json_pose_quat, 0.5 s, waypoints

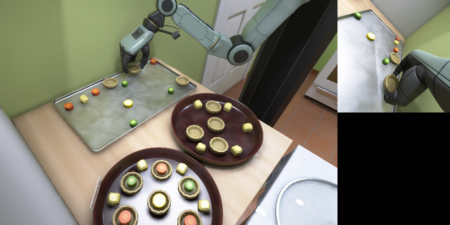R 527 -396 39, 1 -17 -98, 99 -15 4, 31, tips 19 20 148, 20 89 149, 8 52 87, -14 49 76. Base. Camera 969 167 511, -54 -44 -71, -68 73 7
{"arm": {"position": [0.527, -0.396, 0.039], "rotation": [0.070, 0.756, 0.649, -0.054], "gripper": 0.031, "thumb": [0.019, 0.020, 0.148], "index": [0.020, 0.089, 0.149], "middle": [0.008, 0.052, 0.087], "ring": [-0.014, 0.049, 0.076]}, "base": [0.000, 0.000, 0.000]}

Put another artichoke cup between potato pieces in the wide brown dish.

{"arm": {"position": [0.523, -0.318, 0.088], "rotation": [0.073, 0.693, 0.716, -0.048], "gripper": 0.017, "thumb": [0.019, 0.025, 0.148], "index": [0.020, 0.085, 0.149], "middle": [0.008, 0.052, 0.081], "ring": [-0.014, 0.050, 0.071]}, "base": [0.000, 0.000, -0.001]}
